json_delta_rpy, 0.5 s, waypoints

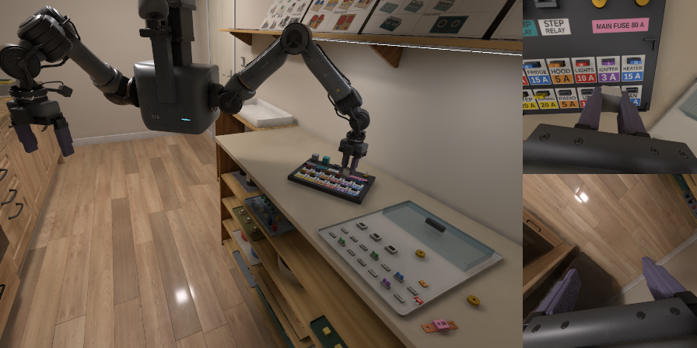R 566 -113 279, 0 0 -100, 0 100 0, 94. L 132 747 98, 0 0 -100, 63 78 1, 27. Base. Camera 1123 503 572, -88 -9 -47, -13 99 5

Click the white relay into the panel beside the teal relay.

{"right": {"position": {"x": 0.0, "y": 0.0, "z": 0.3}, "rotation": {"roll": -0.1, "pitch": 0.0, "yaw": 0.0}}, "left": {"position": {"x": -131.2, "y": -13.3, "z": -9.0}, "rotation": {"roll": -0.2, "pitch": 0.5, "yaw": 9.8}, "grip": 0.00}}
